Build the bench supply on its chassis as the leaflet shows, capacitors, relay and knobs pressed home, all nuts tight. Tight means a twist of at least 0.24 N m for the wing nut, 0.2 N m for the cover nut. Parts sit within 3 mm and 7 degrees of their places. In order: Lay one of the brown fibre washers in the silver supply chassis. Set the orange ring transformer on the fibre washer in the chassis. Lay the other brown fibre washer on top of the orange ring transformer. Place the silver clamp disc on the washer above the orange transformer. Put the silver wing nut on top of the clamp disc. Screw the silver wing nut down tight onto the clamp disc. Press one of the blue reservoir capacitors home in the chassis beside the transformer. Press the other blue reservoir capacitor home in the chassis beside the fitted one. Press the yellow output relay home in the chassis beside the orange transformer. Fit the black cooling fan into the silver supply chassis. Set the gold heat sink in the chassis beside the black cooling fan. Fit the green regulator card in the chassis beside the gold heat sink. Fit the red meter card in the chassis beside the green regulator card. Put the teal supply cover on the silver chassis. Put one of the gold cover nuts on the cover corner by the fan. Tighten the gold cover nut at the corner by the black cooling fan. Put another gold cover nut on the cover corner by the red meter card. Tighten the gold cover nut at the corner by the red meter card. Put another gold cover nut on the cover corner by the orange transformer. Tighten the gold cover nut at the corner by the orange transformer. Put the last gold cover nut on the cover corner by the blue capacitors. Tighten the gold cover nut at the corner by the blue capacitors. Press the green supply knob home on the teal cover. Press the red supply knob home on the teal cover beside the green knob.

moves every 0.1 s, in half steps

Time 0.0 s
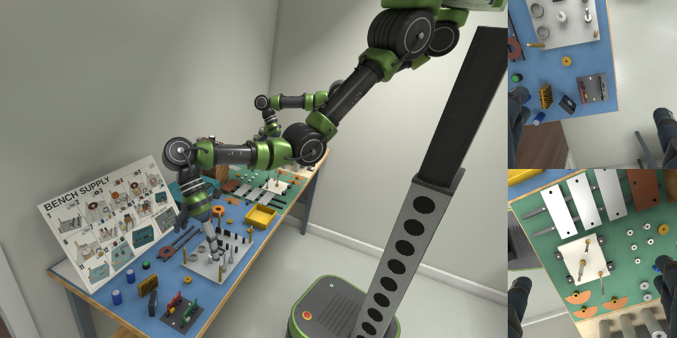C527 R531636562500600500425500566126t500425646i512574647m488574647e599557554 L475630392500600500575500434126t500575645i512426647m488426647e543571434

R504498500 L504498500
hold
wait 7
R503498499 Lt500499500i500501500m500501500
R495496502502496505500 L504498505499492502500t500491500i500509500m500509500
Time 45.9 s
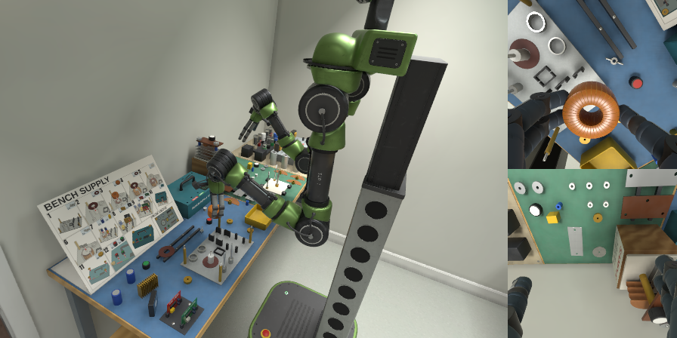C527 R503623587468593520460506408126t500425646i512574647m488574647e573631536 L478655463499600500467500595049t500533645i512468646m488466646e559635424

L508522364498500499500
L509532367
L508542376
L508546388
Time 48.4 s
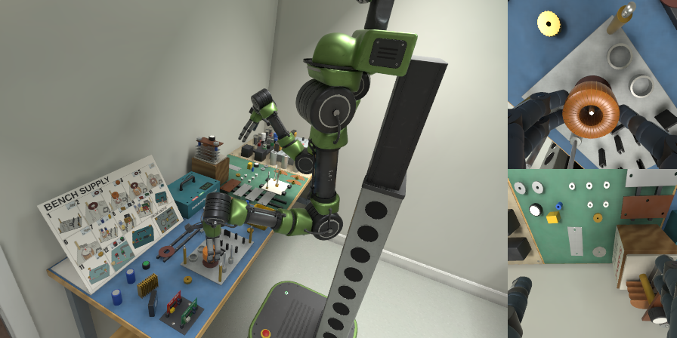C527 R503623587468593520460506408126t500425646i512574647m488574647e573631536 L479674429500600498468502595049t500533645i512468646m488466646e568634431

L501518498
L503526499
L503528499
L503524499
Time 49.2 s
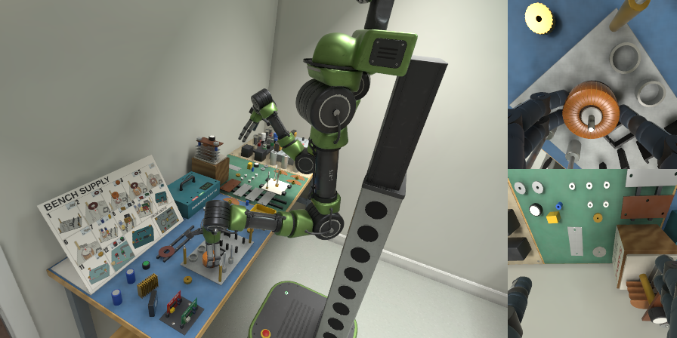C527 R503623587468593520460506408126t500425646i512574647m488574647e573631536 L479680429500600498468501595050t500534645i512467646m488466646e569634431

hold
L501500498t500489498i500509498m500510498
Lt500499500i500501500m500501500
Lt500501500i500499500m500499500
Lt500502500i500497500m500497500
Lt500503500i500496500m500496500
Lt500507500i500491500m500492500
L502500501t500508500i500493500m500494500
Lt500505500m500497500
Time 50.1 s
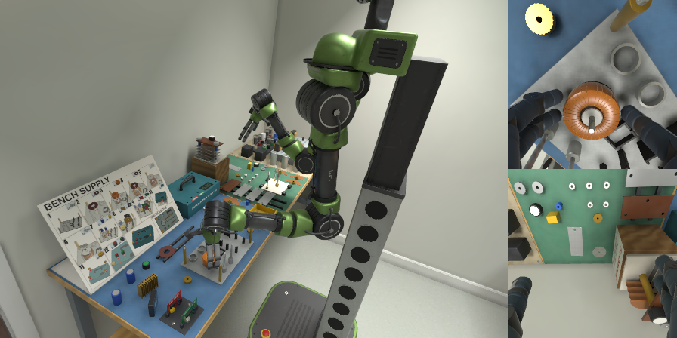C527 R503623587468593520460506408126t500425646i512574647m488574647e573631536 L479681429500600498468502595064t500541645i512460647m488459646e569634431

Lm500499500
hold
L503494499
L503484499
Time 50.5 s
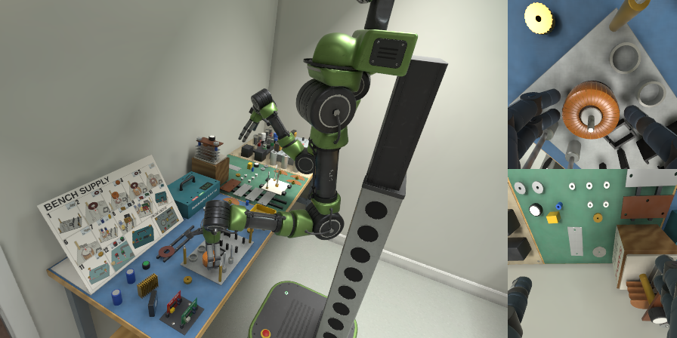C527 R503623587468593520460506408126t500425646i512574647m488574647e573631536 L479680429500600498468502595067t500543645i512458647m488458646e569634431

L501472498
L500456500
L500450500
L502452501
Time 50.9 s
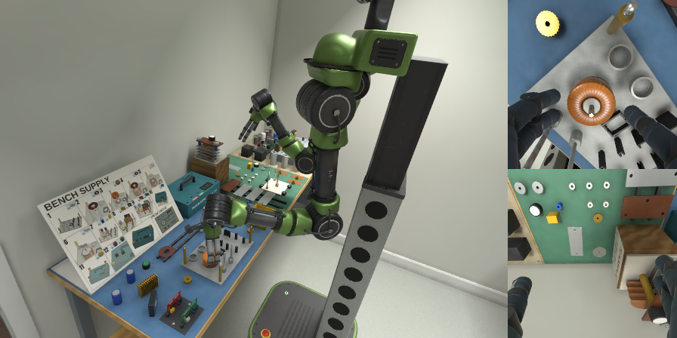C527 R503623587468593520460506408126t500425646i512574647m488574647e573631536 L479675429500600498467502595067t500543645i512458647m488458646e568634431

L503464499
hold
hold
hold
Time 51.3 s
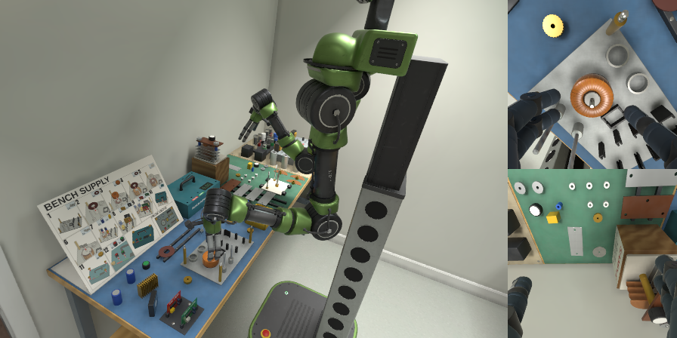C527 R503623587468593520460506408126t500425646i512574647m488574647e573631536 L479671429500600498468502595067t500543645i512458647m488458646e567634431

hold
L486488504500492500500t500499500i500501500m500501500
L469476506500482500500t500494500i500504500m500504500
L441460510502466501500t500499500i500501500m500501500
L417450513502452501500i500501500m500501500
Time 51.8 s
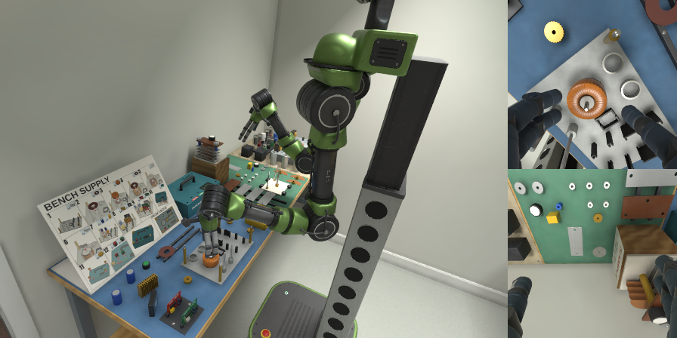C527 R504623587468593520460506408126t500425646i512574647m488574647e573631536 L476669429500600498462502593063t500540645i512460647m488460646e564635430

L393448518502442501500
L378454521502434501500
L370468523502432501500
L369488525502432501500
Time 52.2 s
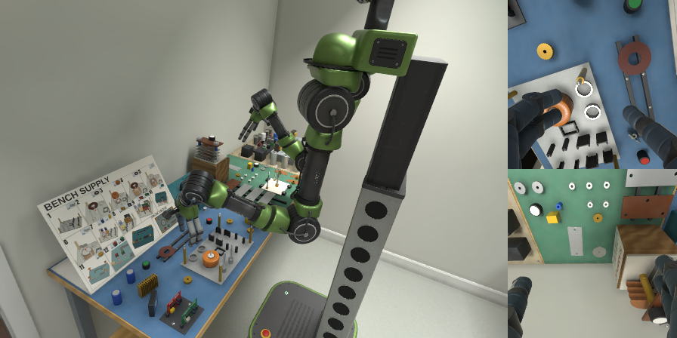C527 R503623587468593520460506408126t500425646i512574647m488574647e573631536 L457661433501600499431501573064t500541645i512460647m488460646e549636427

L384520522502438501500
L407548519501446503500
L440562512501462503500
L469558506501476503500
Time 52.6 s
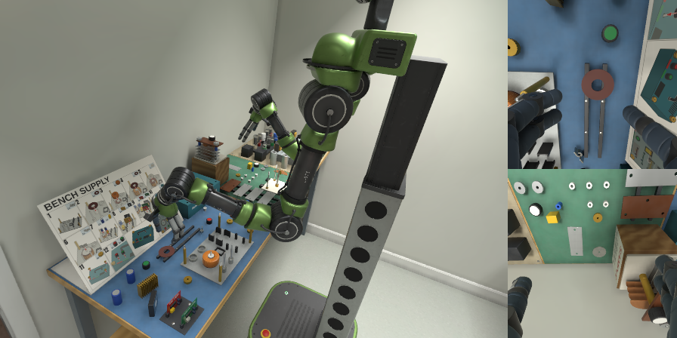C527 R503623587468593520460506408126t500425646i512574647m488574647e573631536 L440666436501600500412501548064t500541645i512460647m488460646e537635427

L490540501
L501522498
hold
hold
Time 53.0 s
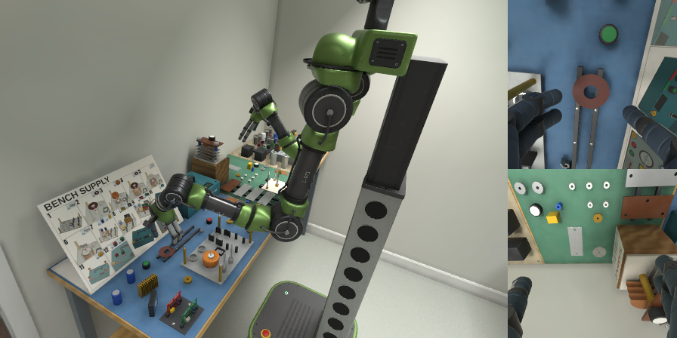C527 R504623587468593520460506408126t500425646i512574647m488574647e573631536 L438671436501600500410500544064t500541645i512460647m488460646e538635427

hold
hold
L503510499
L504526500
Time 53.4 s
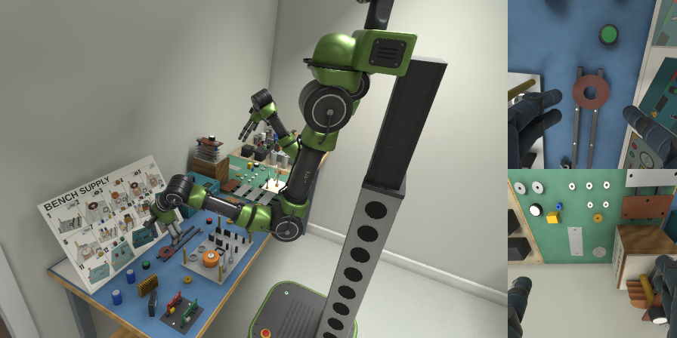C527 R503623587468593520460506408126t500425646i512574647m488574647e573631536 L438671436500600500410500544064t500541645i512460647m488460646e538635427

L504544500499500502500
L504554500
L504552500
L504544500
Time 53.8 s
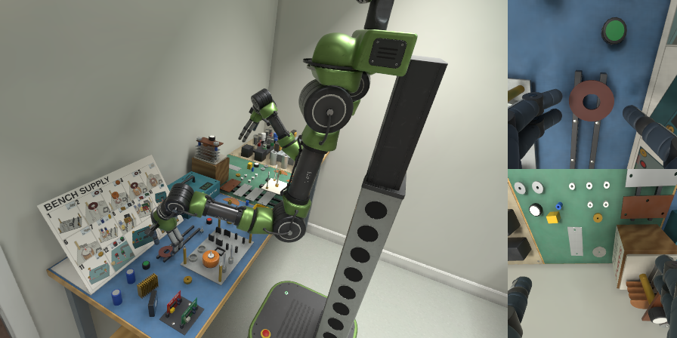C527 R503623587468593520460506408126t500425646i512574647m488574647e573631536 L439680436500600500410500544064t500541645i512460647m488460646e540635427

L502532501
L502524501
L502514501
hold
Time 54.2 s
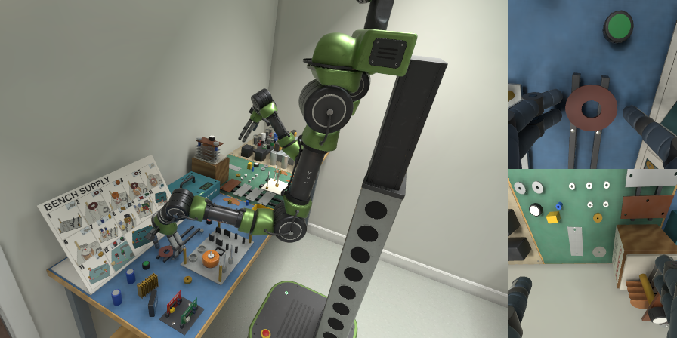C527 R503623587468593520460506408126t500425646i512574647m488574647e573631536 L439684436500600500410500544064t500541645i512460647m488460646e541635427

hold
hold
Lt500496500i500504500m500504500
Lt500495500i500505500m500505500
Li500505500m500505500
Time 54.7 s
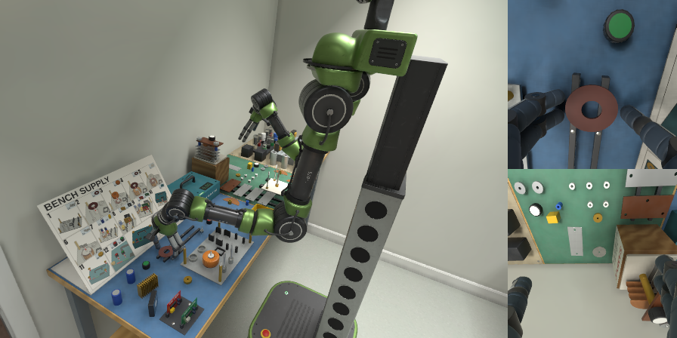C527 R503623587468593520460506408126t500425646i512574647m488574647e573631536 L439684436500600500410500544057t500538645i512464647m488463646e541635427

Lt500495500i500505500m500505500
Lt500495500i500505500m500505500
Li500505500m500505500
Lt500496500i500505500m500505500
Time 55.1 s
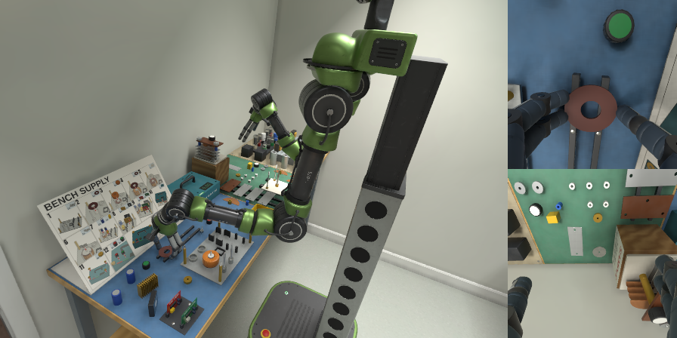C527 R503623587468593520460506408126t500425646i512574647m488574647e573631536 L439684436500600500410500544049t500534645i512468647m488468647e541635427

Lt500499500i500501500m500501500
Lt500497500i500502500m500502500
hold
Lt500496500
Lm500503499
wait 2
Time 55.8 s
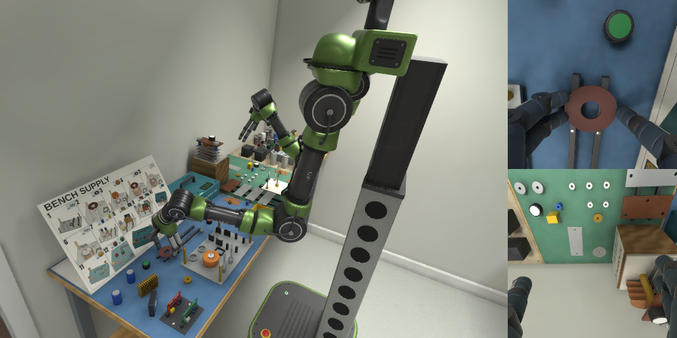C527 R503623587468593520460506408126t500425646i512574647m488574647e573631536 L439684436500600500410500544048t500533646i512468647m488468646e541635427

L503484499
L503466499500502500500
L505438498500504500500
L513416498500508500500
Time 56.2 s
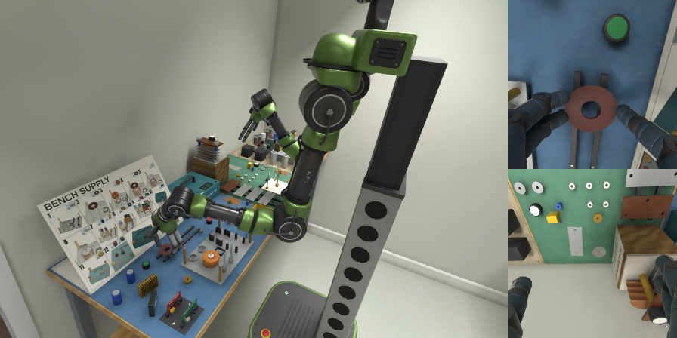C527 R503623587468593520460506408126t500425646i512574647m488574647e573631536 L439681436500600500410500544048t500533646i512468647m488468646e541635427

L535402495500520500500
L560402491500534500500
L581414486500544500500
L591430485500550500500
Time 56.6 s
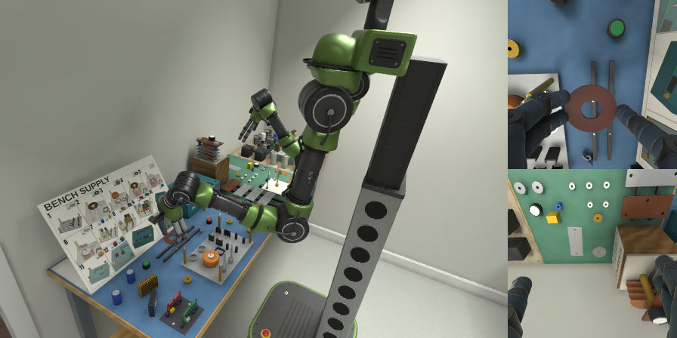C527 R503623587468593520460506408126t500425646i512574647m488574647e573631536 L445667435499600500416499554048t500533646i512468647m488468646e544635427

L597454483500552500500
L599476483500554500500
L600502481500554500500
L599522483501552498500
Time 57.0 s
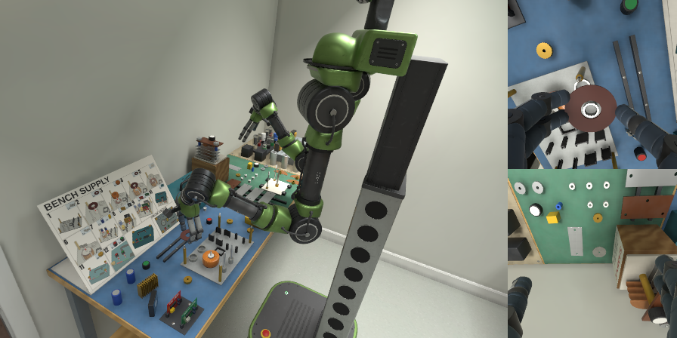C527 R504623587468593520460506408126t500425646i512574647m488574647e573631536 L460659433499600500435499576048t500533646i512468647m488468646e553636427

L594542484501550498500
L586552486500546500500
L570552489500538500500
L552542490500530500500
